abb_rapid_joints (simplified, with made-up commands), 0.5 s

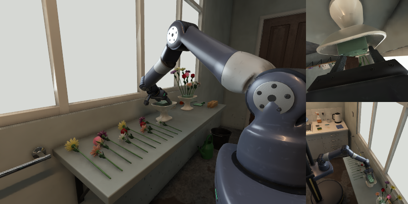R joints 36 66 54 -64 58 -76, 491 -526 126, -23 -78 -58, 96 -27 -2, 72. Torso joints 539. Base. Camera 205 390 324, 36 -91 -21, -93 -37 0
MoveAbsJ [36.1,65.9,53.8,-64.0,58.3,-75.6], v10, fine, tool0;
g_MoveTo 72.0;
Set_torso [538.8];
Set_base [0.0,0.0,0.0];

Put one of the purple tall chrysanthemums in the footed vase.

MoveAbsJ [34.3,62.4,50.9,-57.4,67.3,-76.5], v150, fine, tool0;
Set_base [0.0,-0.1,0.0];
